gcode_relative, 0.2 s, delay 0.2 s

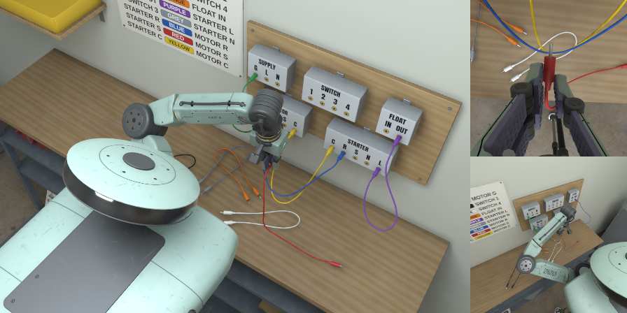R 555 -54 297, 17 0 -98, 4 -100 1, 11. Base. Camera -238 -488 1410, 52 37 -77, 56 -83 -1

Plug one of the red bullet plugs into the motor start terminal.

G91 G1 X27.1 Y16.9 Z-8.9 A-0.2 B-0.2 C0.4 S0.0
